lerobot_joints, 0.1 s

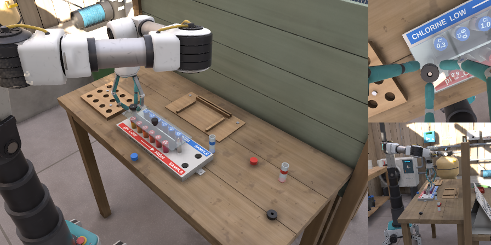R joints 84 55 -99 114 -100 79 46, 415 -187 87, 0 0 -100, -97 -24 0, 35, tips 0 -24 199, 21 12 199, -21 12 199. Torso joints 448. Base. Camera -363 -825 814, 68 37 -64, 45 -89 -4
{"j1.pos": 83.6, "j2.pos": 55.1, "j3.pos": -98.5, "j4.pos": 113.6, "j5.pos": -99.7, "j6.pos": 78.8, "j7.pos": 45.6, "grip.pos": 20, "thumb_x.pos": 0.0, "thumb_y.pos": -23.5, "thumb_z.pos": 199.0, "index_x.pos": 21.2, "index_y.pos": 12.0, "index_z.pos": 199.2, "middle_x.pos": -20.8, "middle_y.pos": 11.9, "middle_z.pos": 199.3, "t1.pos": 448.2, "forward.pos": 0.0, "left.pos": 0.0, "turn_left.pos": 0.0}

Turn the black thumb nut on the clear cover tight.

{"j1.pos": 84.6, "j2.pos": 55.1, "j3.pos": -99.9, "j4.pos": 113.4, "j5.pos": -99.2, "j6.pos": 78.0, "j7.pos": 7.5, "grip.pos": 21, "thumb_x.pos": 0.0, "thumb_y.pos": -23.7, "thumb_z.pos": 199.0, "index_x.pos": 21.4, "index_y.pos": 11.6, "index_z.pos": 199.1, "middle_x.pos": -21.4, "middle_y.pos": 12.7, "middle_z.pos": 199.3, "t1.pos": 448.9, "forward.pos": 0.1, "left.pos": -0.1, "turn_left.pos": 0.0}
